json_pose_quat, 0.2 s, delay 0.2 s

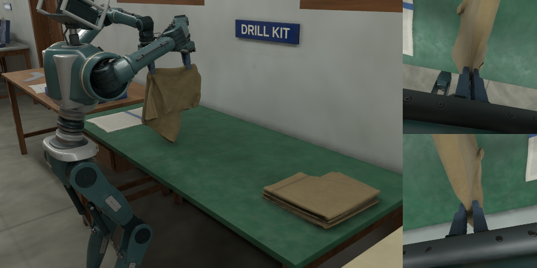R 555 -3 1143, 12 1 -99, 0 100 1, 11. L 360 -5 1150, 8 0 -100, -1 -100 0, 5. Base. Camera -538 -1597 1519, 55 76 -35, 80 -60 -4
{"right": {"position": [0.555, -0.003, 1.143], "rotation": [0.062, 0.000, 0.998, 0.006], "gripper": 0.011}, "left": {"position": [0.360, -0.005, 1.150], "rotation": [0.001, -0.999, 0.003, -0.040], "gripper": 0.005}, "base": [0.000, 0.000, 0.000]}

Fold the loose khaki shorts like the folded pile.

{"right": {"position": [0.554, -0.004, 1.144], "rotation": [0.063, 0.000, 0.998, 0.007], "gripper": 0.006}, "left": {"position": [0.359, -0.005, 1.151], "rotation": [0.002, -0.999, 0.003, -0.040], "gripper": 0.000}, "base": [-0.003, -0.020, 0.000]}
